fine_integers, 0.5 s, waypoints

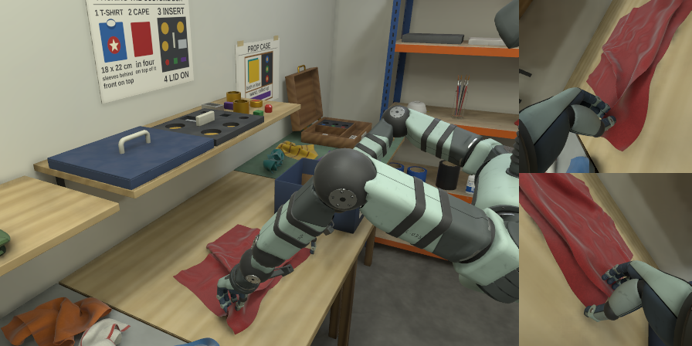R 547 -103 13, 0 0 -100, 100 6 0, 55, tips 13 7 105, 18 73 106, 3 76 105, -11 73 102. L 568 237 43, -1 0 -100, -93 38 1, 0, tips 14 -37 102, 18 -49 104, 3 -49 104, -11 -45 102. Base. Camera 161 860 693, 45 -81 -39, -88 -48 0
54720,-10303,1344,-21516,-22883,-53,5454,1261,736,10508,1783,7307,10560,309,7592,10505,-1063,7313,10219,56755,23692,4298,17487,-26006,-44,0,1388,-3730,10200,1758,-4918,10447,316,-4872,10411,-1066,-4530,10239,0,0,0

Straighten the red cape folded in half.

55593,-10500,1844,-21464,-22838,-135,4028,1250,1545,10405,1780,6512,10523,310,7117,10506,-1063,6828,10219,56758,23686,4303,17487,-26006,-43,0,1430,-4588,9835,1690,-4187,10187,348,-4660,10301,-1066,-4565,10239,-10,12,0
